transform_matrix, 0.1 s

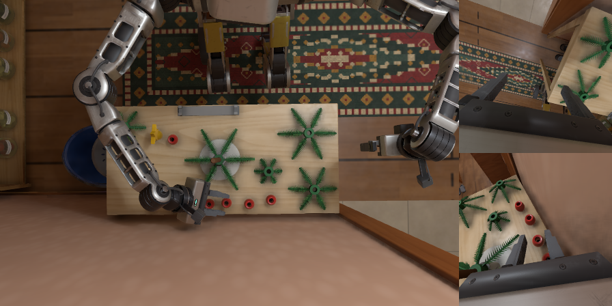R 603 -117 862, 23 71 -67, 95 -31 0, 37. L 476 318 923, 0 0 -100, 0 -100 0, 110. Camera 478 -62 1836, -1 -2 -100, 7 100 -3
right matrix: 0.210 0.950 0.231 0.603 0.633 -0.312 0.709 -0.117 0.745 -0.002 -0.667 0.862; gripper: 0.037
left matrix: 1.000 0.000 0.000 0.476 0.000 -1.000 0.000 0.318 0.000 0.000 -1.000 0.923; gripper: 0.110

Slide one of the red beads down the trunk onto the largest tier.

right matrix: 0.208 0.951 0.229 0.604 0.634 -0.309 0.709 -0.115 0.745 -0.002 -0.667 0.849
left matrix: 1.000 0.000 0.000 0.476 0.000 -1.000 -0.001 0.318 0.000 0.001 -1.000 0.923
